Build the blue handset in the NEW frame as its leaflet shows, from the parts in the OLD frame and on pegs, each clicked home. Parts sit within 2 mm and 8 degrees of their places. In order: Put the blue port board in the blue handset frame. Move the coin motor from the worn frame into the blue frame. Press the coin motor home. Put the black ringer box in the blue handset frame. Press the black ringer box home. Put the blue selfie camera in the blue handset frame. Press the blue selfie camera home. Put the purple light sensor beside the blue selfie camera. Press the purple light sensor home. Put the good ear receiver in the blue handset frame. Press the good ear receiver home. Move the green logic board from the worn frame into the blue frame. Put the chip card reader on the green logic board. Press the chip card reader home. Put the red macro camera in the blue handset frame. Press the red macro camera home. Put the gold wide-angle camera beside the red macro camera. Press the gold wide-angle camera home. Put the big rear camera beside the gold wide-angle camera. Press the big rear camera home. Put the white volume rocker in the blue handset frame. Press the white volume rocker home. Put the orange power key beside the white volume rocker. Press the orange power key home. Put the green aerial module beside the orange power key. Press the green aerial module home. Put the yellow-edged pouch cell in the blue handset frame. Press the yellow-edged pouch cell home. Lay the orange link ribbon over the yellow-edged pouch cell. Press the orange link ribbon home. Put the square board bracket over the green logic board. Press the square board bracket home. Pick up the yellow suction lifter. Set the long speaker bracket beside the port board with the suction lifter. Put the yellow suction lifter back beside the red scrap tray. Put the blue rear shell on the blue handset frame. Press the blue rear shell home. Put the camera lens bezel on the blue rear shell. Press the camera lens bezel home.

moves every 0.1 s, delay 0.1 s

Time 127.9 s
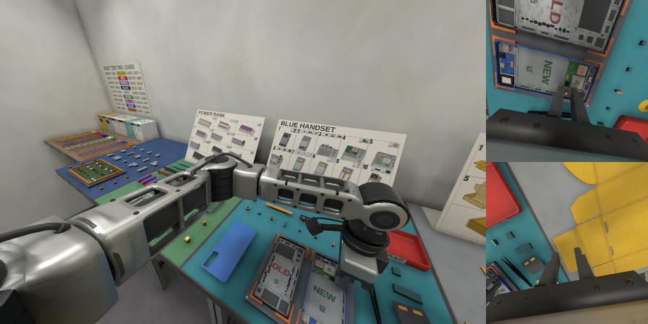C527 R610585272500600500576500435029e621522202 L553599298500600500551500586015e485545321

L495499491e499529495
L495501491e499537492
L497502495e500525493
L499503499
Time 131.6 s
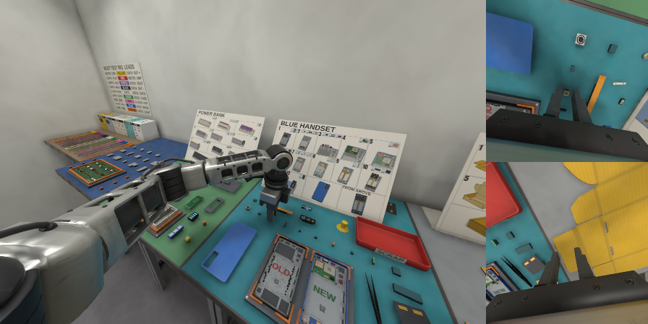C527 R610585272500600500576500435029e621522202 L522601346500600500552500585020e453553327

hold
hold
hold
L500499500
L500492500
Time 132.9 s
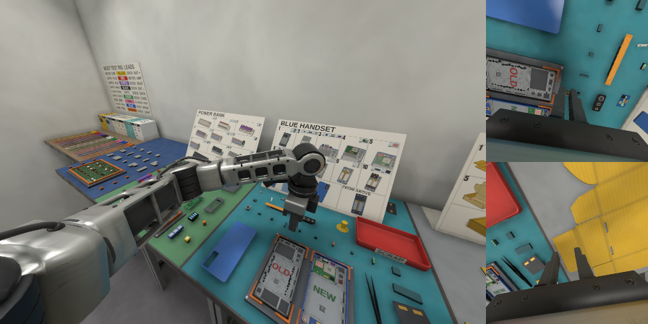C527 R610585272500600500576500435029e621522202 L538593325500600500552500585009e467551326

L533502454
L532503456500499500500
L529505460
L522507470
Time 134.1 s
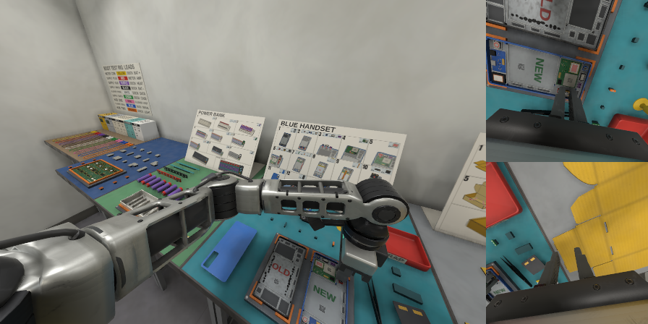C527 R610585272500600500576500435029e621522202 L555599301500600500551500586009e486555318

L500500500500500500512
hold
hold
hold
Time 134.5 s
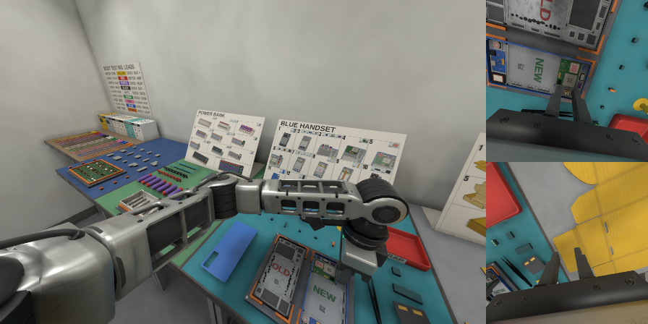C527 R610585272500600500576500435029e621522202 L555599301500600500551500586021e486555318

L500499500
L500497500
L498497496
L494498490
L492501489
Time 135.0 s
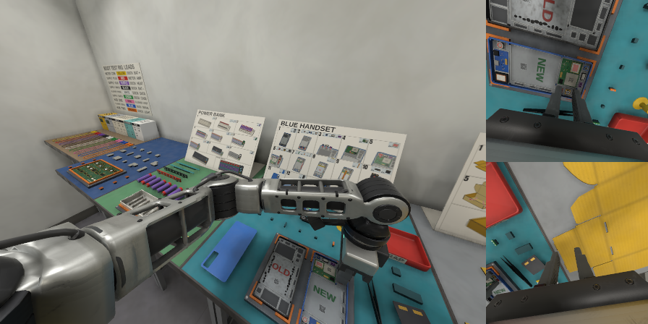C527 R610585272500600500576500435029e621522202 L554598299500600500551500586021e485555318

L496502494
L499504498
L500505500
L500504500
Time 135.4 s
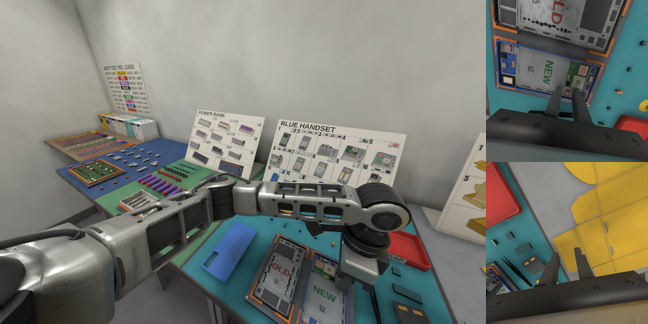C527 R610585272500600500576500435029e621522202 L553599297500600500551500586021e485556318

L500504500
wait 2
L500499500
L499493501
L493489508
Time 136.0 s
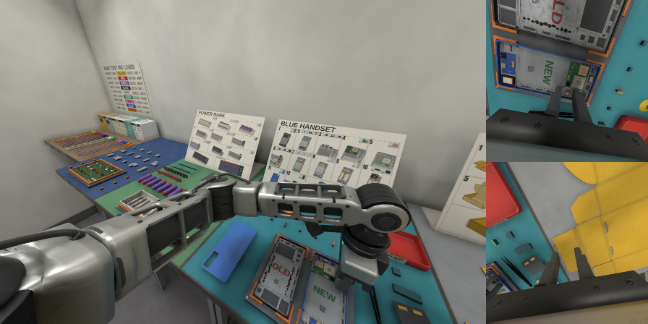C527 R610585272500600500576500435029e621522202 L553599297500600500551500586021e485556318

L485488517e485491510
L475490530
L468493540
L463496545
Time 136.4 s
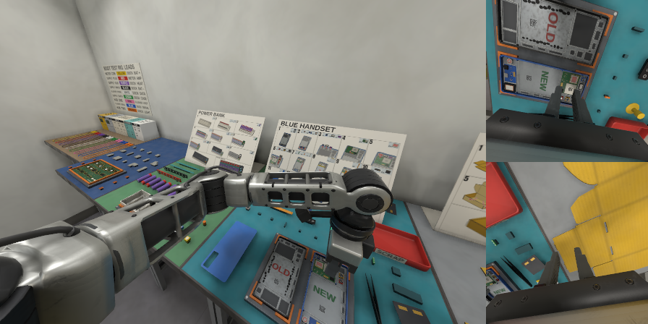C527 R610585272500600500576500435029e620522202 L547595304500600500551500586021e478554322

L462498545
L463500545
L463500544e462494506
L463500545e464493504
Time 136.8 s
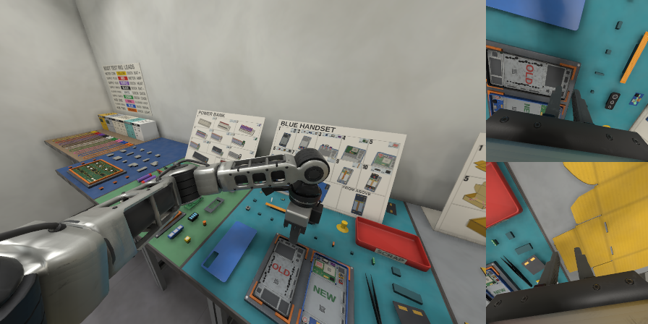C527 R610585272500600500576500435029e621522202 L531593323500600500551500586021e461553327

L463500545e466493502
L463501545500499500500
L464501544
L467502540
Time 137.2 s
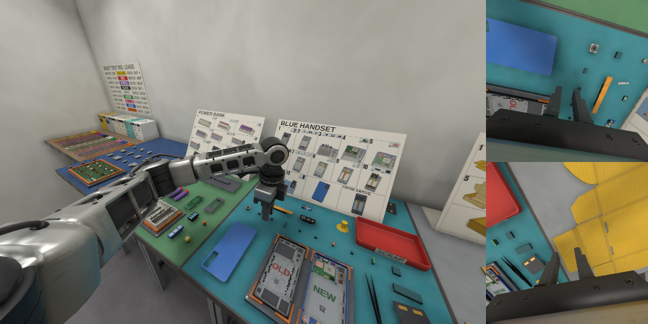C527 R610585272500600500576500435029e621522202 L516593343500600500551500586021e446550328

L472504533
L482506521
L491507511
L497505504
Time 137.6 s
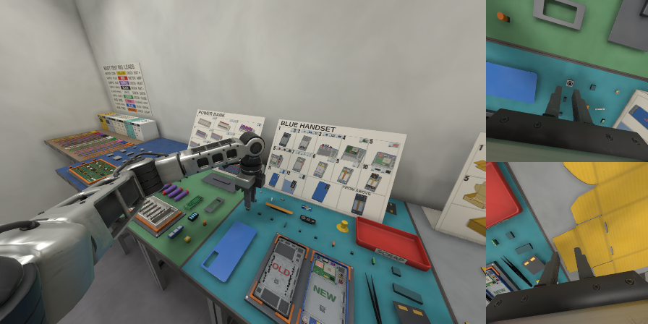C527 R610585272500600500576500435029e621522202 L504595357500600500551500586021e439550327

hold
L500500500
L500500500
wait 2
L500506501500501500500
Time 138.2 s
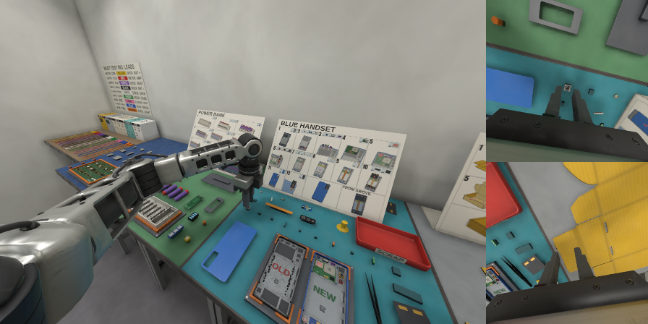C527 R610585272500600500576500435029e621522202 L503596358500600500551500586021e438550327

L500512501500502500500
L500512501
L500507500
L500504499
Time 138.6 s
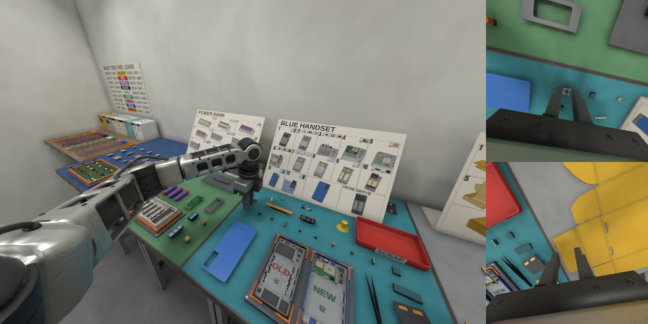C527 R610585272500600500576500435029e621522202 L503600358500600500552500585021e438552326

hold
L500500500
hold
L500499500500500500479
hold
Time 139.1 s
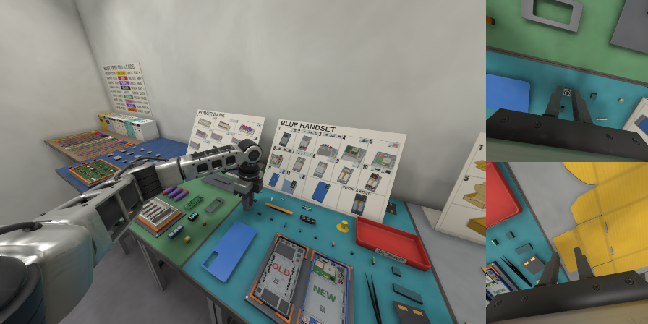C527 R610585272500600500576500435029e621522202 L503601358500600500552500585018e438552326

hold
hold
L500499500
L500493500
L502487499
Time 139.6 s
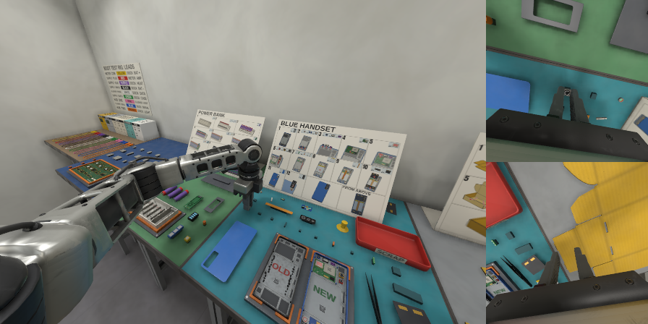C527 R610585272500600500576500435029e621522202 L503600358500600500552500585013e438551326

L508485492
L517488483
L530491471e519497503
L541494461e527498503
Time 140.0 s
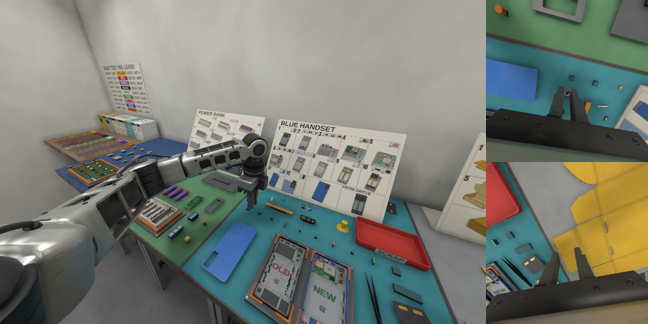C527 R610585272500600500576500435029e621522202 L510594351500600500552500585013e443550327

L545496456
L545499455
L545499455
L546500455
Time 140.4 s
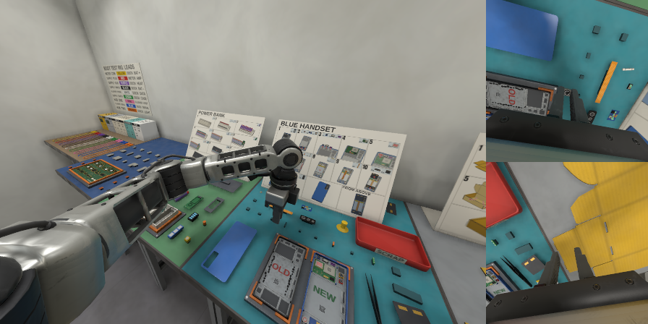C527 R610585272500600500576500435029e621522202 L529593332500600500552500585013e459551327

L546500455
L545501455500499500500e547501488
L543503457e544499486
L540504461e540499484
